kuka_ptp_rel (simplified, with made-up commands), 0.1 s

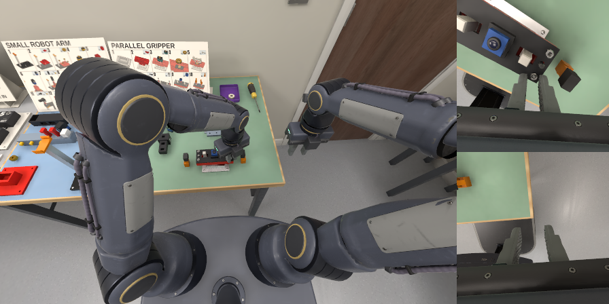R joints 14 1 18 119 -23 63 15, 337 -249 172, 0 0 -100, 0 -100 0, 32. L joints -51 44 -16 102 -7 47 68, 381 -42 78, 0 0 -100, 44 -90 0, 16. Torso joints 431. Base. Head -4 58. Camera 40 -6 670, 53 -4 -85, -7 -100 0

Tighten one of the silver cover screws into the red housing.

L: PTP_REL {A1 -2.10, A2 0.85, A3 -2.95, A4 -0.35, A5 2.86, A6 0.16, A7 9.21}
